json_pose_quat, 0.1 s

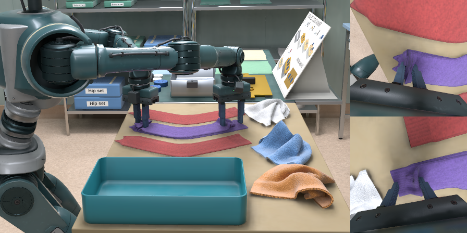R 591 -69 21, 0 -1 -100, -100 -4 0, 52. L 329 46 16, 1 -1 -100, 60 -80 1, 18. Base. Camera -140 -1514 576, 33 89 -32, 93 -36 -3
{"right": {"position": [0.591, -0.069, 0.021], "rotation": [0.001, 0.719, -0.695, 0.002], "gripper": 0.052}, "left": {"position": [0.329, 0.046, 0.016], "rotation": [0.005, 0.949, 0.315, 0.001], "gripper": 0.018}, "base": [0.000, 0.000, 0.000]}

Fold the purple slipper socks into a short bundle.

{"right": {"position": [0.592, -0.069, 0.021], "rotation": [0.002, 0.720, -0.694, 0.003]}, "left": {"position": [0.331, 0.044, 0.013], "rotation": [0.002, 0.949, 0.315, 0.002], "gripper": 0.013}}
